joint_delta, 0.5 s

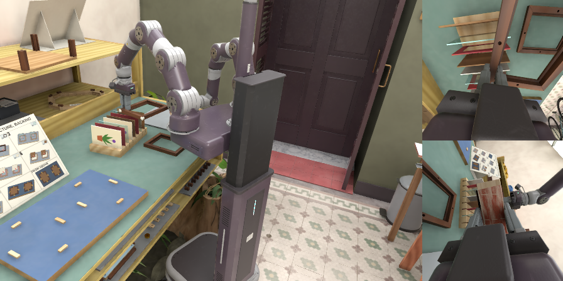R joints 13 22 75 78 -93 -89 -84, 369 -31 182, 18 98 -2, 0 2 100, 49. L joints -3 30 19 84 0 47 -76, 503 170 186, -1 0 -100, -98 -20 1, 15. Torso joints 793. Base. Camera -789 947 786, 60 -65 -46, -71 -70 6

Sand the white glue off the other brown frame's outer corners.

R527565442422470490570492 L499501499499509504501485
